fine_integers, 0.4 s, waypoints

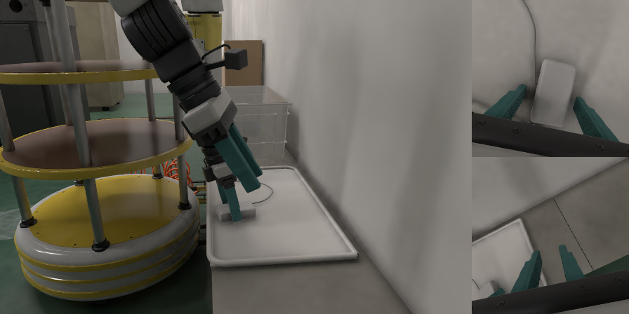R 690 -110 247, 39 33 -86, 53 -84 -8, 32. L 472 89 26, 19 12 -97, 83 -54 10, 85. Camera 977 -490 450, -61 72 -33, 77 64 -1
69046,-10994,24707,-27357,-7536,-6984,3232,47242,8933,2616,-27280,-14965,-3556,8456

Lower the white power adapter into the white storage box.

69026,-11046,24655,-27346,-7538,-6990,3232,47274,8897,2573,-27246,-15021,-3637,4649
